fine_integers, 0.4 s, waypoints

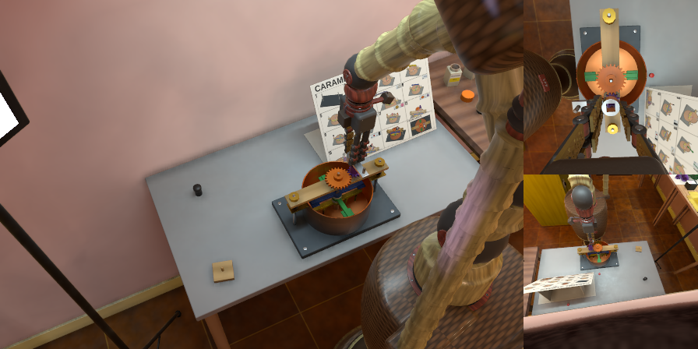R 423 -68 1062, -1 1 -100, 98 -20 -1, 29. Camera -149 565 2067, 52 -31 -79, -59 -81 -7
42281,-6757,106192,-24300,-19744,55,2918

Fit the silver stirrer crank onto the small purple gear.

42191,-7860,106011,-24401,-19678,99,2334
